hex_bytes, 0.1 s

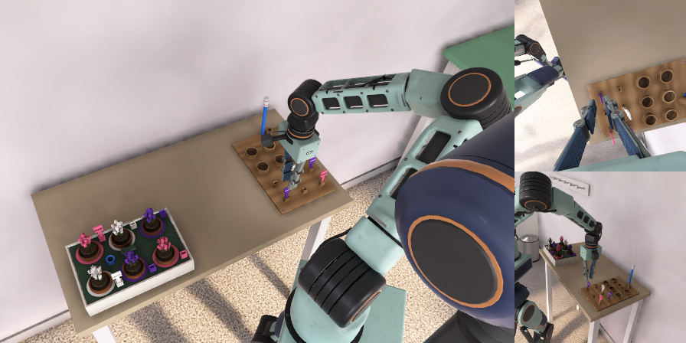R 153 907 731, -1 100 0, -50 -1 86, 20. Base. Camera 1018, 6 77 64, 100 -7 0

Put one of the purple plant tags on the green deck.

7FC7FD81B800800800DAD800800800
